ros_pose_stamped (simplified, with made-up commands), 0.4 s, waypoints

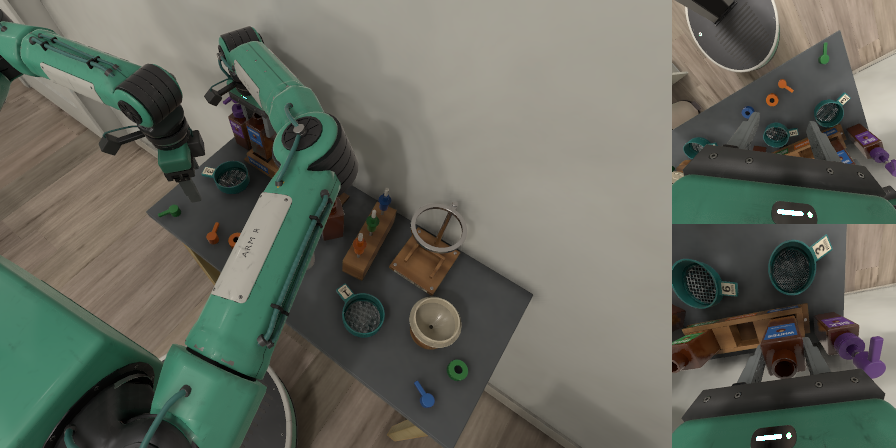R 680 104 923, 0 0 -100, 14 99 0, 52. L 437 79 1004, -1 0 -100, 73 69 0, 70. Base. Camera 175 -392 1617, 44 25 -86, 49 -87 0
right_pose: {position: {x: 0.6797, y: 0.1043, z: 0.9231}, orientation: {x: 0.069, y: 0.998, z: -0.002, w: 0.000}}
right_gripper: {position: 0.0521}
left_pose: {position: {x: 0.4375, y: 0.0787, z: 1.0043}, orientation: {x: -0.397, y: -0.918, z: 0.000, w: 0.003}}
left_gripper: {position: 0.0700}
base: {forward: 0.0000, left: 0.0000, turn_left: 0.000}

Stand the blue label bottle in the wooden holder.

right_pose: {position: {x: 0.6809, y: 0.1054, z: 0.9141}, orientation: {x: 0.069, y: 0.998, z: -0.002, w: 0.000}}
right_gripper: {position: 0.0491}
left_pose: {position: {x: 0.4372, y: 0.0787, z: 1.0044}, orientation: {x: -0.397, y: -0.918, z: -0.001, w: 0.004}}
base: {forward: 0.0000, left: -0.0001, turn_left: 0.000}
